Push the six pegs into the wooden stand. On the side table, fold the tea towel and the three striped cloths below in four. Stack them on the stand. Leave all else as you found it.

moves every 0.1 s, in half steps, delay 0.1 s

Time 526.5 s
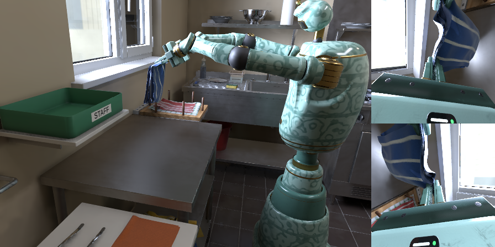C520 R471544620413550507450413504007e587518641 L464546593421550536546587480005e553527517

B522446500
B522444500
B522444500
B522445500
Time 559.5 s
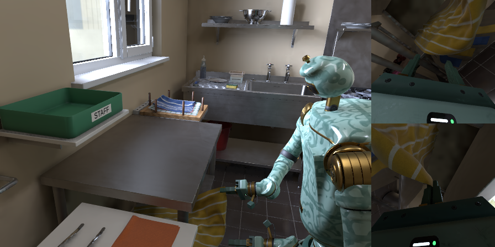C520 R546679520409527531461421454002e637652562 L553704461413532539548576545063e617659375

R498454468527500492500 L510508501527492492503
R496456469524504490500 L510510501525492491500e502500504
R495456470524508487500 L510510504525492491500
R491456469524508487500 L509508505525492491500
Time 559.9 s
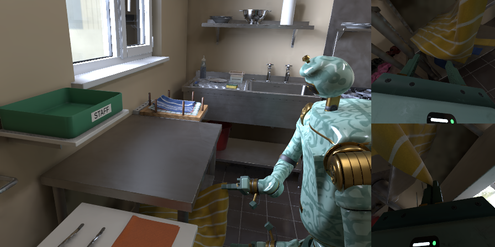C520 R545670513411527538454434440002e634656554 L555706462413530539549562562066e619659377

R491456469524508487500 L509510508527492490503
R491458469524508487500 L507508510528492491500
R489458468524508487500 L507508507527492492500
R491460469521510487500 L507506507525492491500
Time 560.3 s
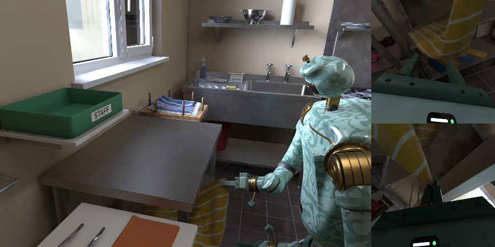C520 R543661506417529548444451433002e628661540 L556709464413528540549544576069e620660379

R491462469519510485500 L507506507525492491500
R489464471519512483500 L507506507524492490500
R488466475518514481500 L507504507524492490500
R488468478514512483500 L506502508524492490500
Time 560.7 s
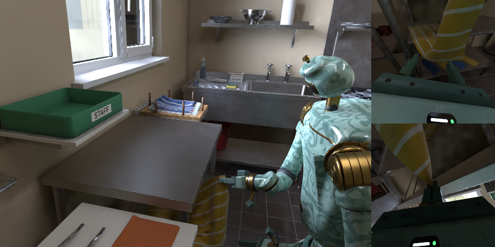C520 R541653500426531559433469432002e622662524 L558710465412527539546525585069e622660382

R488472480511510486500 L506504508520494491500
R493480485510508487500 L506502506514496494500
R494486489507506490500 L504500504510498496500
R497492494504504496500 L503500503506498497500
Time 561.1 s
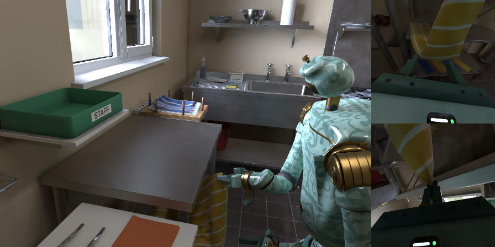C520 R539648496433534566426481435002e617660511 L559711467412527539544512589069e623661384

hold
hold
hold
hold
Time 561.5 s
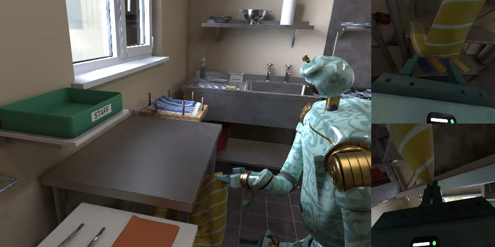C520 R538647495435534568425484436002e616659508 L559711467412528539543509590069e623661384

R500494500 L500494500
R500482500e496484504 L499482499e511486500
R501464499e499464504 L499466499501500501500e523468505
R504450498e503452500 L500452500e526458508
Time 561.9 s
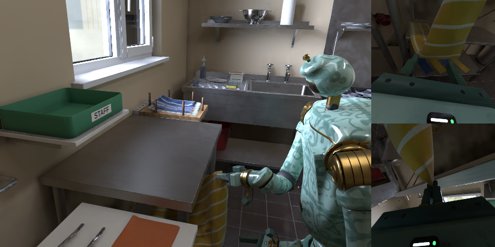C520 R538644495435533568425484436002e615658508 L559708467412527539543509590069e624660384

R503446500500500500500e504452496 L503446500e528456505
R500452500e504454498 L500450500e524458504
R500458500e503454500 L500456500e517460505
R500462500e504454501 L500460500e514460505
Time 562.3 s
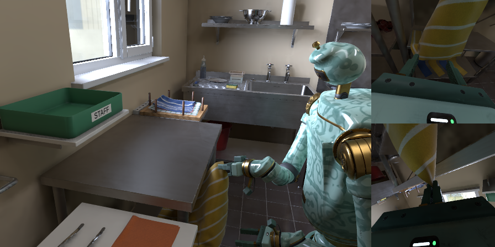C520 R538633495435533568425484436002e615648508 L559697467412527539543509590069e630651385

R500464500e507456501 L503466500e514460508
R500474500e509456503 L503474500e510462510
R500490500e506474503 L501488499499500499500e507478507
Re501494501 Le504494504
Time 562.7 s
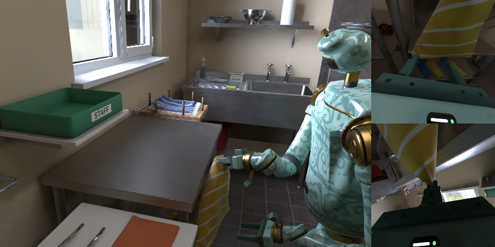C520 R538626495435533568425483436002e617638508 L559690467412527539543509590069e633642387

hold
hold
L501498501
hold
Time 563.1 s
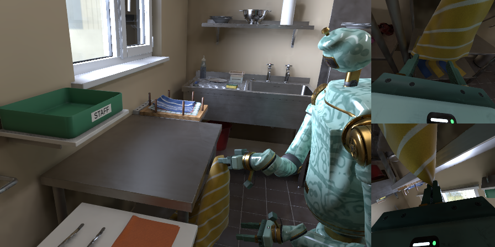C520 R538627495435533568425483436002e617637509 L559691467412528539543509590069e633641387

hold
hold
hold
hold
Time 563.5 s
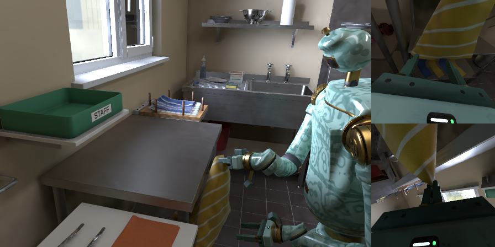C520 R538627495435533568425483436002e617637509 L559691467412528539543509590069e633641387

hold
hold
hold
hold
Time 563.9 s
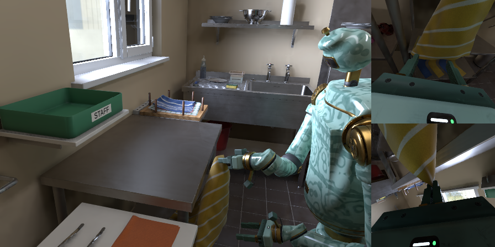C520 R538627495435533568425483436002e617637509 L559691467412528539543509590069e633641387

hold
hold
hold
hold
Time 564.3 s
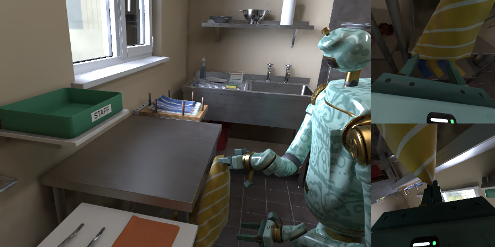C520 R538627495435533568425483436002e617637509 L559691467412528539543509590069e633641387

hold
hold
hold
hold
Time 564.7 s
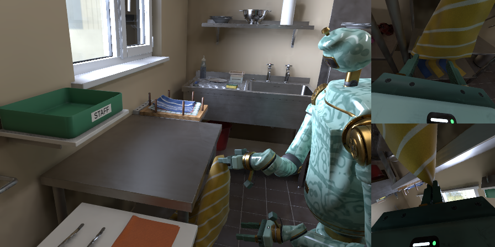C520 R538627495435533568425483436002e617637509 L559691467412528539543509590069e633641387

hold
hold
hold
hold
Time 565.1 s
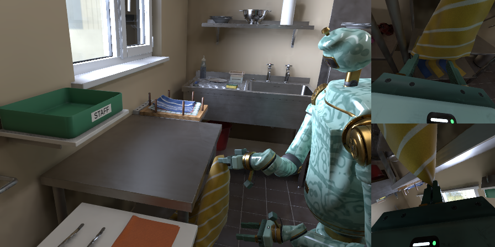C520 R538627495435533568425483436002e617637509 L559691467412528539543509590069e633641387

hold
hold
hold
hold
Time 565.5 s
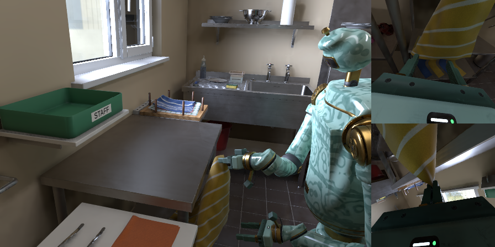C520 R538627495435533568425483436002e617637509 L559691467412528539543509590069e633641387

hold
R501494501 L500494500
R503482500e500482500 L500482500501500501500e504484501
R501466499e503462500 L500466500e506468503
R501452499e504452498 L500454500e509458503
R503446500e501452496 L500446500e514458500
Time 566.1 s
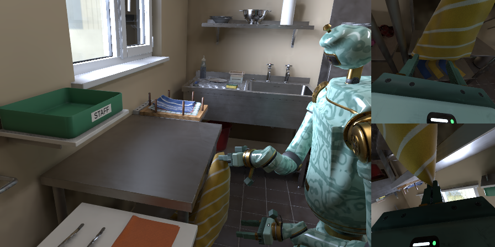C520 R538623495435533568425483436002e617633509 L559687467412527539543509590069e634638387

R501448501e501454499 L500448500e513460498
R500456500e503454500 L500456500e507460501
R501458499e504454498 L500458500e506460503
R501460499e506454500 L500460500e506460503
